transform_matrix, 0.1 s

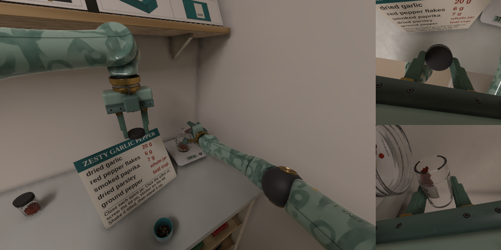R 826 -101 135, 96 28 -8, 2 20 98, 42. L 524 99 304, 1 0 -100, 37 -93 0, 46. Base. Camera 170 -11 508, 87 -10 -48, -12 -99 0
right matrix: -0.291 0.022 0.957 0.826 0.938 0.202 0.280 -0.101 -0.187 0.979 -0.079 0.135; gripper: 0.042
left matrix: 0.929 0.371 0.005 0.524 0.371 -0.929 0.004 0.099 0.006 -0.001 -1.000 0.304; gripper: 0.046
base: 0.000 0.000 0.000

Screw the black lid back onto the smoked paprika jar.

right matrix: -0.288 0.034 0.957 0.826 0.948 0.148 0.280 -0.103 -0.132 0.988 -0.075 0.136; gripper: 0.033
left matrix: 0.929 0.371 0.005 0.523 0.371 -0.929 0.004 0.099 0.006 -0.001 -1.000 0.305; gripper: 0.036
